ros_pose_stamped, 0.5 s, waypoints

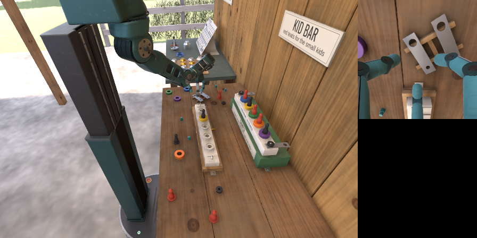R 313 455 69, 0 0 -100, 91 -42 0, 62, tips 0 -39 152, 34 19 153, -34 20 152. Base. Camera 271 -649 747, -6 77 -64, 100 4 -5
pose: {position: {x: 0.3130, y: 0.4549, z: 0.0691}, orientation: {x: 0.843, y: 0.538, z: 0.000, w: 0.001}}
gripper: {position: 0.0616}
thumb: {thumb_x: 0.0000, thumb_y: -0.0392, thumb_z: 0.1522}
index: {index_x: 0.0338, index_y: 0.0195, index_z: 0.1528}
middle: {middle_x: -0.0339, middle_y: 0.0196, middle_z: 0.1524}
base: {forward: 0.0000, left: 0.0000, turn_left: 0.000}

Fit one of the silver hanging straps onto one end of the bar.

pose: {position: {x: 0.3126, y: 0.4543, z: 0.0506}, orientation: {x: 0.843, y: 0.538, z: 0.000, w: 0.001}}
gripper: {position: 0.0443}
thumb: {thumb_x: 0.0000, thumb_y: -0.0282, thumb_z: 0.1492}
index: {index_x: 0.0187, index_y: 0.0104, index_z: 0.1478}
middle: {middle_x: -0.0199, middle_y: 0.0116, middle_z: 0.1484}
